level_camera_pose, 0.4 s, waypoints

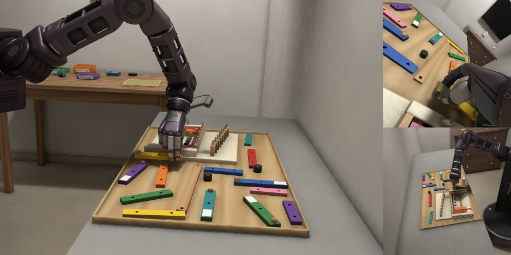R -26 362 1008, 1 100 0, -22 0 -97, 18, tips 13 23 105, 20 53 106, 6 54 106, -8 34 53, -17 33 47. Base. Camera 401, 1 27 96, 100 -4 0
R493591502501600500478500403018t500500500i500500500m500500500r500500500l500500500 B500500500

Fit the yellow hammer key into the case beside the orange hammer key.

R492574506501600500500500400004t501513497i499493498m499494498r500500498l500500497
